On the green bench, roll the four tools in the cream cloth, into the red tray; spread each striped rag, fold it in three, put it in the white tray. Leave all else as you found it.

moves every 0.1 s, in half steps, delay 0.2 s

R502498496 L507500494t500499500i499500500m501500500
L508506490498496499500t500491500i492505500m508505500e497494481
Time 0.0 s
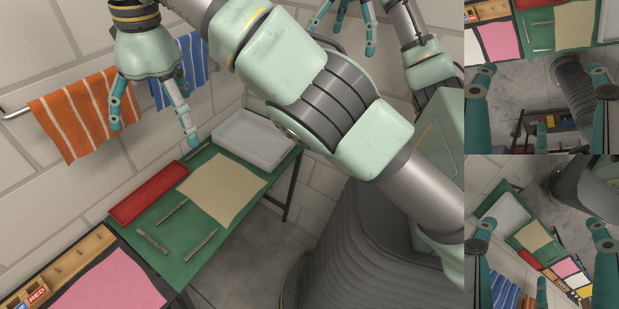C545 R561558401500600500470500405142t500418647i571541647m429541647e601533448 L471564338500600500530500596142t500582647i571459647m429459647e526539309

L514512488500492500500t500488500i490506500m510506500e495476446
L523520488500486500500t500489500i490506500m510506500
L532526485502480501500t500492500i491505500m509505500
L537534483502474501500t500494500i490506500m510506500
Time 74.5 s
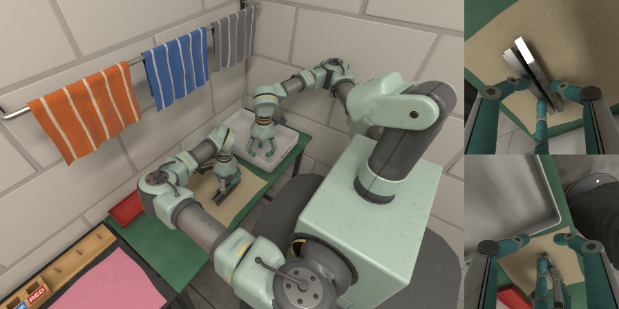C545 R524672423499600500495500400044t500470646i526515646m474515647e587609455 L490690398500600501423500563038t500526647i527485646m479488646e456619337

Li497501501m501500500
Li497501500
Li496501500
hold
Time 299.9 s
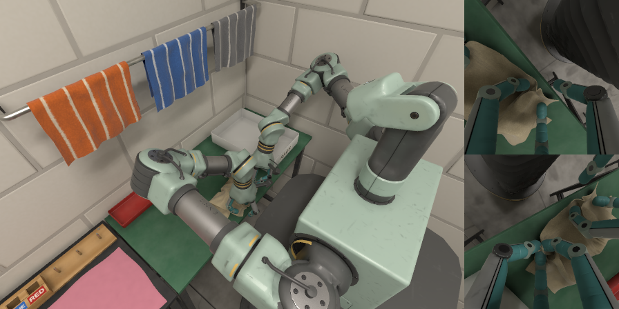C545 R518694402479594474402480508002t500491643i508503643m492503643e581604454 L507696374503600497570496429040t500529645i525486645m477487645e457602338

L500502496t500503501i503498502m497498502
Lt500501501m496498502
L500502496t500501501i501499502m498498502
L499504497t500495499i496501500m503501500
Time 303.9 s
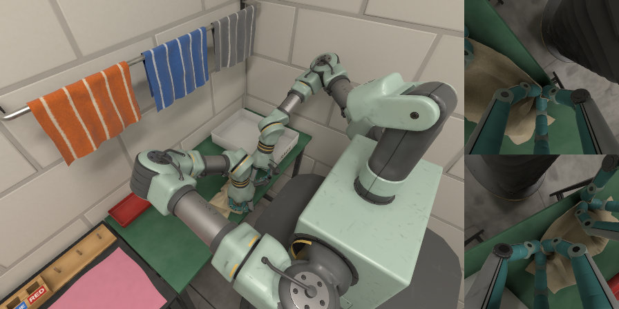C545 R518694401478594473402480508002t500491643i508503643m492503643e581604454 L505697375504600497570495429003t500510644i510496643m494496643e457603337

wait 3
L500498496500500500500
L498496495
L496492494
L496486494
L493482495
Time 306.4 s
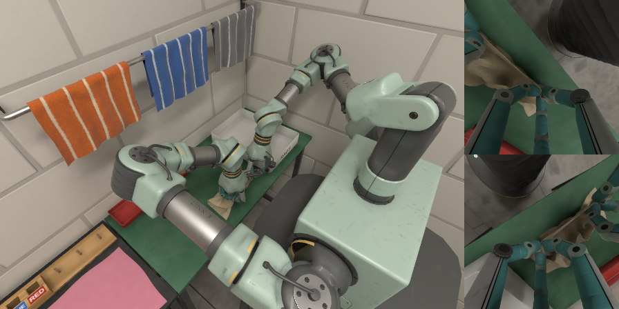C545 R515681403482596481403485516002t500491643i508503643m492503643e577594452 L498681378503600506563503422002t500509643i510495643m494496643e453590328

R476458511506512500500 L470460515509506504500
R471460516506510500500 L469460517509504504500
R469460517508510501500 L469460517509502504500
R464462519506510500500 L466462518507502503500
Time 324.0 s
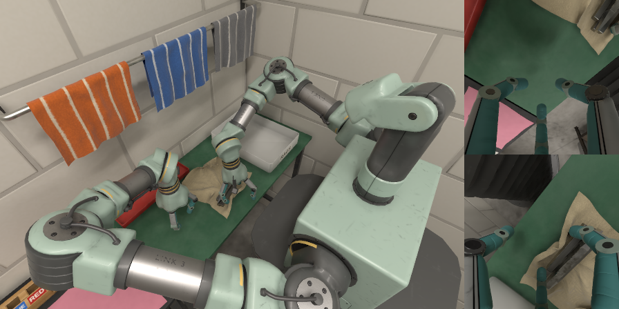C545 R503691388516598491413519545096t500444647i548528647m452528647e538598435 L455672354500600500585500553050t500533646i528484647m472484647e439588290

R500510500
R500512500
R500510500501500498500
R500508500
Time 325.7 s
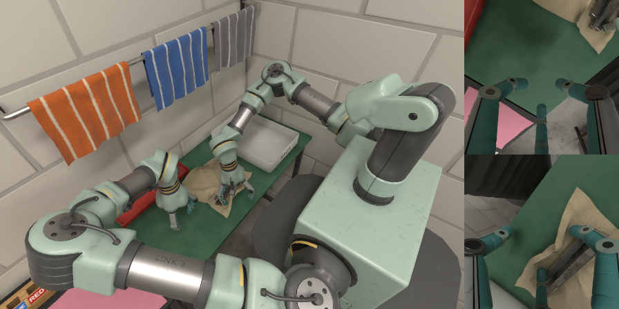C545 R501694389517598492413519546095t500444647i548527646m452527646e536601434 L455672354500600500585500553050t500533646i528484647m472484647e439588290

R487498510m499502500
R487498510500502500500
R487498510500502500500m499502500
R487498510
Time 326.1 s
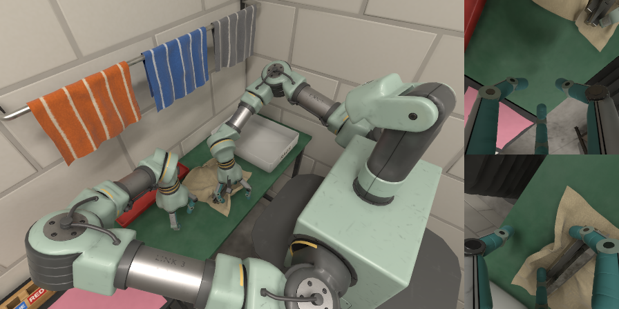C545 R498694391517598491413519546095t500444647i548528646m452528646e536601434 L455672354500600500585500553050t500533646i528484647m472484647e439588290

R488498508
R491498507i501502501
R493498506500502500500
R495498507m499503501
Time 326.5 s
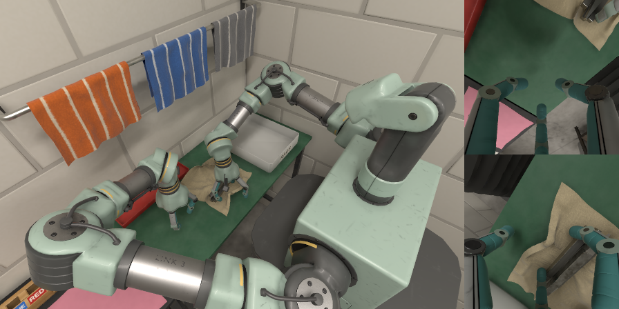C545 R496694392517598491414519547096t500444647i548528646m452528646e536601433 L455672354500600500585500553050t500533646i528484647m472484647e439588290

Rm499503500
Ri500501500
hold
Rm500501500
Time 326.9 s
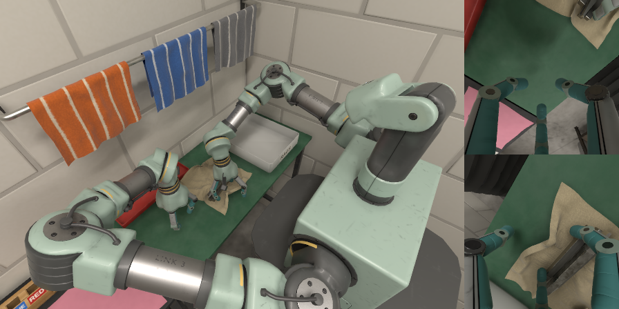C545 R495694393517598491414519548097t500444647i549529647m451529647e536601433 L455672354500600500585500553050t500533646i528484647m472484647e439588290

hold
Ri499500499
hold
hold
Rm500501500
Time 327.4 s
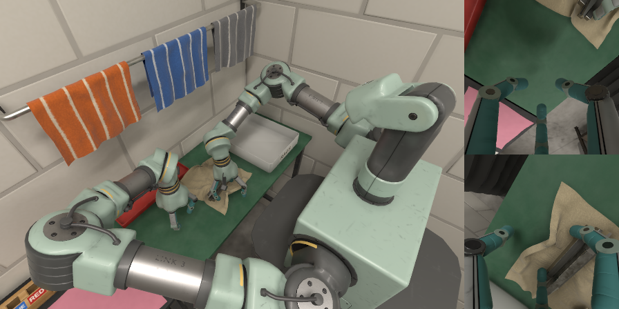C545 R495694393517598491414519548096t500444647i548528646m451529647e536601433 L455672354500600500585500553050t500533646i528484647m472484647e439588290

Rm499500500
Rt500502500i496498500m502498500 Lt500503500i503498500m497498500
R503494497t500511500i489494501m510494500 L506498502499504502500
R503488497m510494500 L509500504499510502500
R506478496t500510500i496497500m509494500 L517500507499518502500
R508472497t500506500i494496500m506497500 L521500511500522500500
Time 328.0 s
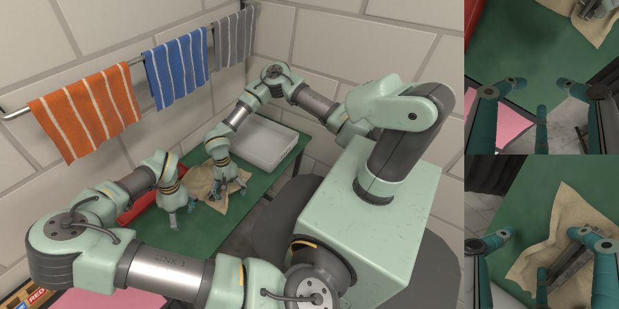C545 R495694393517598491414519548080t500452647i541524647m458525647e536601433 L455673354500600500586500551055t500536647i531482647m469482647e439587291

R509468495t500505500m509495500 L526502515500528500500
R509468495501498503500t500505500m504498500 L532504518500532500500
R510470498500494506500t500506500i495497500m504497500 L535508521500534500500
R512474503501492509500t500503499i497498499m503498499 L536508522500534500500
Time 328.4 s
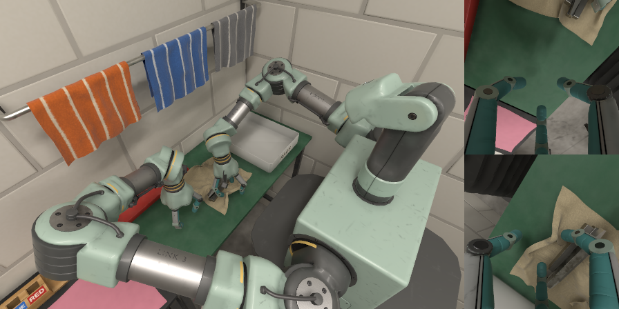C545 R496689392517598491414519548065t500459647i536520647m466520647e537598434 L459673356500600500593500537056t500536647i531482647m469482647e440587295

R515476511502490512500t500510497i486492496m514492496 L537510524500534500500e511500546
R520478515502488512500t500503499i497498499m503498499 L541512526500536500500
R524478521501488513500t500509498i490494497m509495497 L542514529500536500500
R529480525501488513500t500497502i504503502m495503502 L544516529500536500500
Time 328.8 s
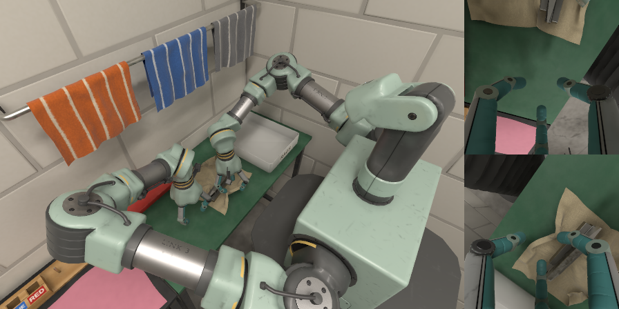C545 R498685394511599492411513543046t500467645i527515645m474515645e541594436 L465675361500600500598500517056t500536647i531482647m469482647e442587301

R530482528501488513500 L543516531500534500500
R531484530501488513500 L544516529500534500500
R531486530502488512500 L544518529500532500500
R533486529502488512500t500499500 L547518528501528498500
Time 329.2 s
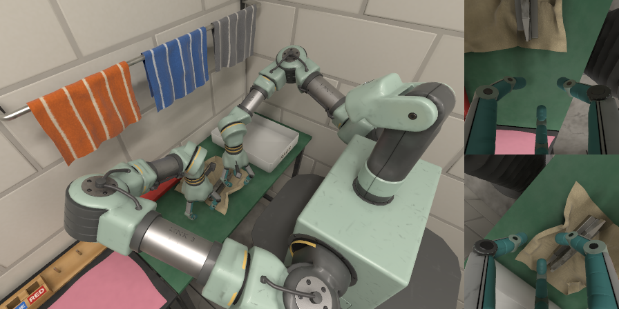C545 R502682399503600493407506536053t500465647i530517646m470517646e550591441 L472679366500600499600500496056t500536647i531482647m469482647e444588310

R530486528502486512500i501500500 L548516529499524497500
R530488526502486512500e550490521 L549514527500520496500
R532490527498486510500e552492520 L550514525500516496500
R535490526496486509500e555496519 L548514525500516496500
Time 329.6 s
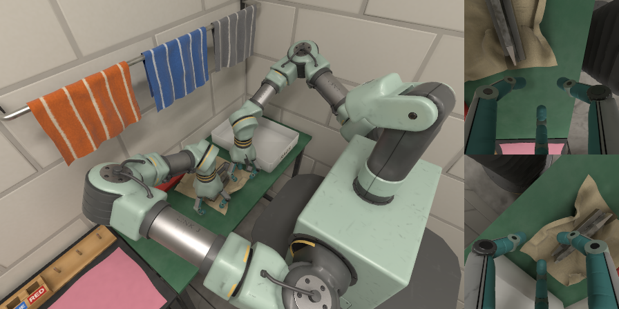C545 R507681404497600494404499529055t500464647i531518647m469518646e559589445 L480682371501600499598499481056t500536647i531482647m469482647e447591319

R536492524495484507500 L546518526500516496500
R535492521495484507500 L539520525498516495500
R528494516496486505500 L530524521500512496500
R519494510496488505500 L523526518
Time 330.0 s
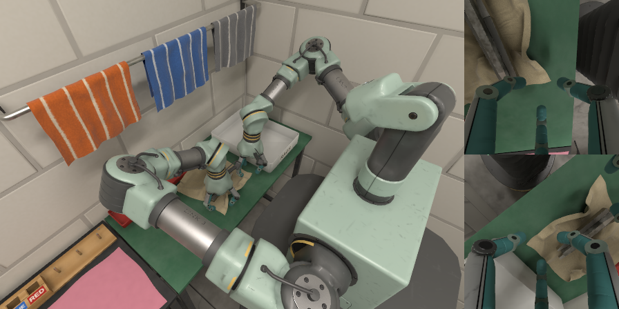C545 R513679409492599491402494519055t500464647i531518647m469518646e569588448 L489686377504600498595496470056t500536647i531482647m469482647e450594326

L514528513
L510524508
L503514503
L503506499
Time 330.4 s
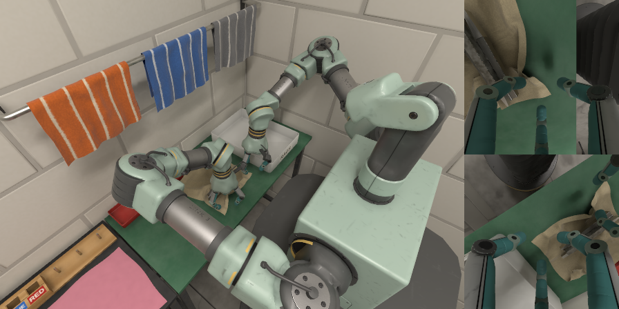C545 R515679410491599489401493515055t500464647i531518647m469518646e574589450 L492690379505600498595495469056t500536647i531482647m469482647e452598330

hold
hold
hold
hold
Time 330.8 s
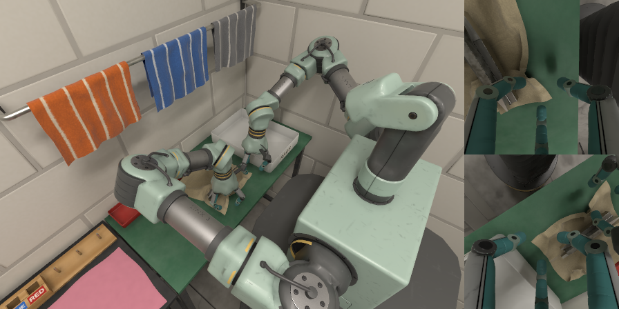C545 R515679410491599489401493515055t500464647i531518647m469518646e574589450 L492691379505600498595495469056t500536647i531482647m469482647e452599330

hold
R500498496 L499496497
L498496495
R500498496
R500498496 L500498496
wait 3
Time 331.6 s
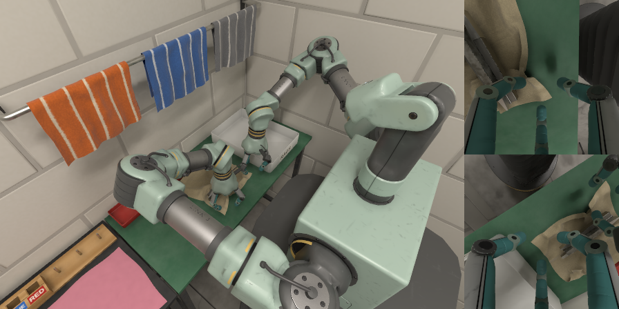C545 R515679410491599489401493515055t500464647i531518647m469518646e573589450 L491691379505600498595495469056t500536647i531482647m469482647e452599330

L501498498t500498500i497502499m503502499
L500500500t500490498i487507496m513508496
L498504499t500498499i497502499m503502499
L498508499t500489497i487507496m513508496
L498510499t500502501i504498502m496498502
L500512500
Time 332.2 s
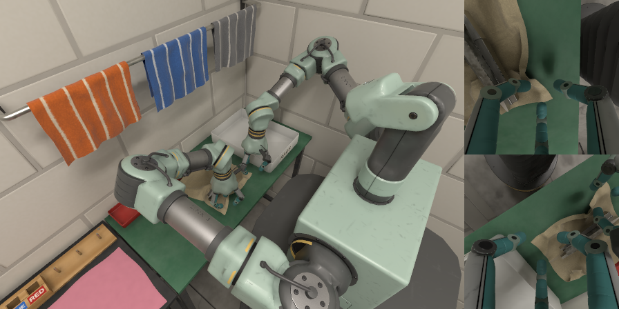C545 R515679410491599489401493515055t500464647i531518647m469518646e573589450 L491692379505600498595495469036t500528645i522487644m478488644e452600330

L500512500
L500512500501500498500
L499512497
L499512497
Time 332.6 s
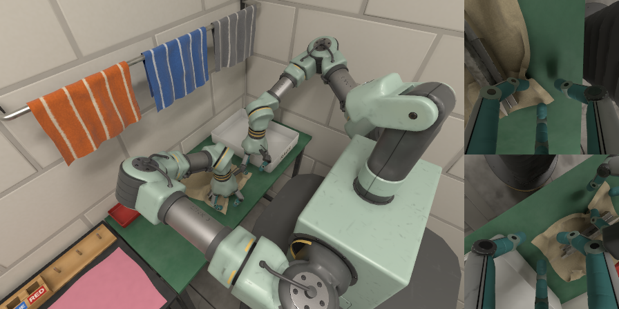C545 R515679410491599489401493515055t500464647i530518647m469518646e573589450 L491694380505600498595495469047t500531646i527484646m473485647e452602331

R502498496i502500500 L501496498500500500500
Ri503500500 L501492498
hold
hold
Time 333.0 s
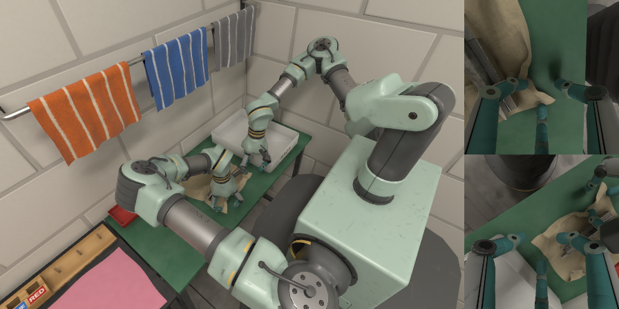C545 R515679410491599489401493515055t500464647i530518647m469518646e574589450 L491695380506600500595494468047t500531646i527484647m473484647e452602330

Ri502500500
R499496497
hold
L501500498497500501500
Ri501501500 L501502498
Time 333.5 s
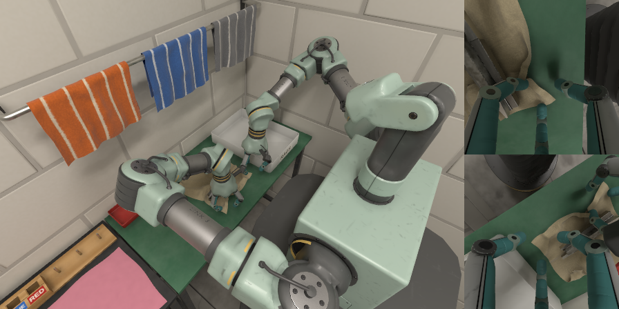C545 R515679410491599489401493515056t500464647i532518647m469518646e574589450 L491694380506600499595494468047t500531646i527484647m473484647e452602330

L501504498
L502506496
hold
Lt500499500i499501500m501500500
L499500497t500497500i496502499m505502499
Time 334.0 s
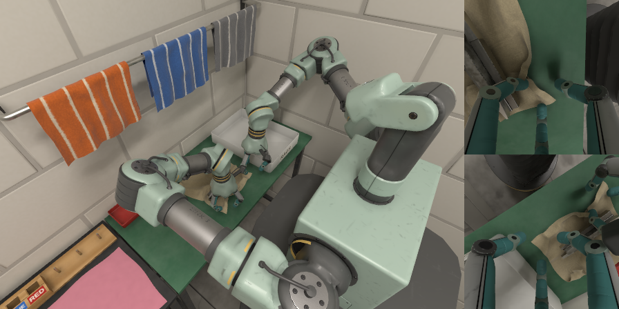C545 R515679410491599489401493515055t500464647i531518647m469518646e574589450 L491695380506600499595494468047t500531646i527484647m473484647e452603330

Lt500499500i499501500m502501500
L499502497t500496499i495503498m505503498
Lt500499500i499500500m500501500
Ri503500500 L498502499497498501500t500496499i495503499m505503499
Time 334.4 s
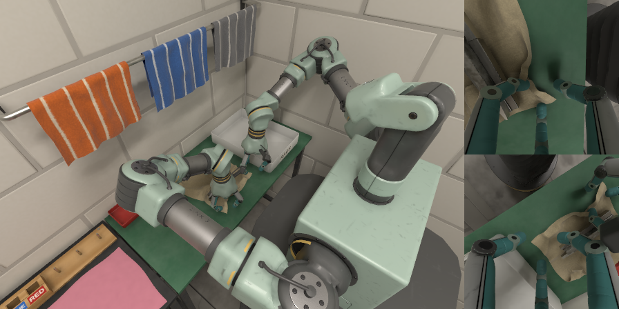C545 R515679410491599489401493515055t500464647i531518647m469518646e574589450 L491695380506600499594494468043t500530646i526485646m475485646e452603330

Lt500490497i488507495m512507495
L498502499t500500501i501500501m500500501
Lt500498500i498501500m502501500
L501502498t500504502i505497503m495497503
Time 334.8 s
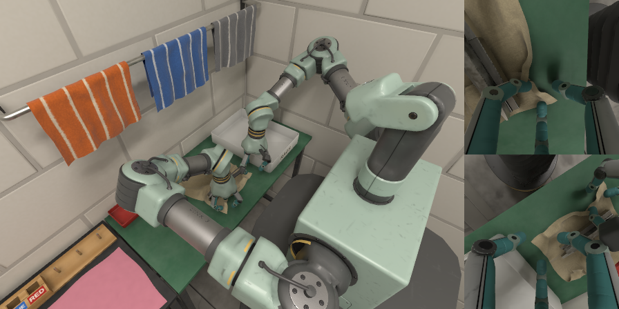C545 R515679410491599489401493515055t500464647i530519647m469518646e574589450 L491696380506600500594495468027t500523644i518490644m482490644e452603330

Ri503499500 L501502498t500500501i501499502m499499502
L499504497t500499500i499500500m501501500
Ri504499500 Lt500499500i501499501m500500501
Lt500497499i498501500m503502499
L498502499t500492497i491505497m510505496
Lt500500501i501499501m500499500
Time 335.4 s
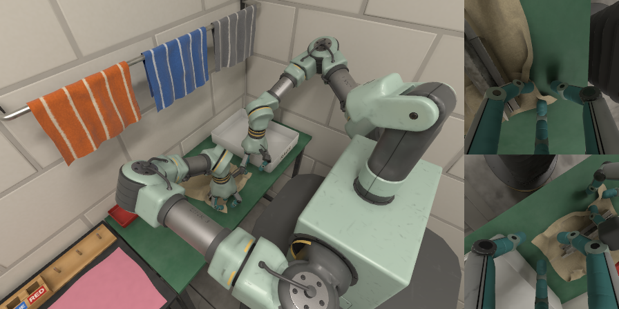C545 R515679410491599489401493515055t500464647i531518647m469518646e574589450 L490696380505600500594495468029t500524646i519489645m481489646e452603330

L499502497t500495499i494503498m506503498
L501502498t500503502i503498502m496498502
Lt500496499i495502499m505503499
L501504498t500501501i502499502m498499502
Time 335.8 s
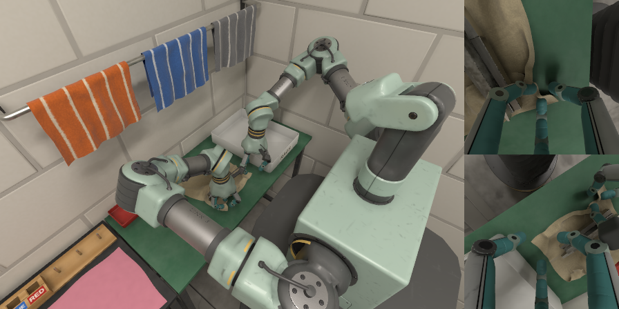C545 R515679410491599488401493516056t500464647i531518647m469518646e574589450 L490696380505600500594495468020t500520645i515492644m486492644e451603330

Lt500495498i496502499m505503498
Lt500501501i503498502m498499502
L499504497t500496498i497502499m504502498
L499502497t500502501i503498502m498498501
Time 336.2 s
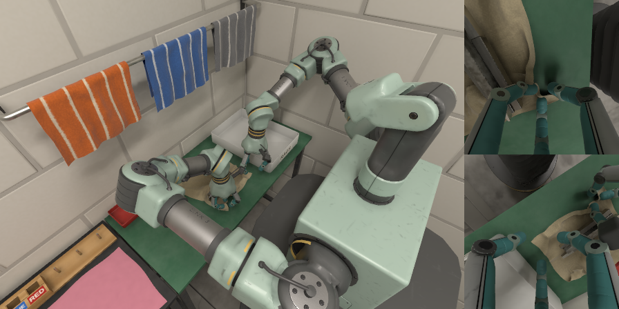C545 R515679410491599488401493516056t500464647i531518647m469518646e574589450 L490697380505600500594495467016t500518645i514493644m487493644e451604330

Lt500494498i494503498m507503497
Lt500489495i486507493m515508492
L499504497t500484492i481510489m520511488
Lt500504502i505496503m495497503
L502502496t500502502i502498502m498499502
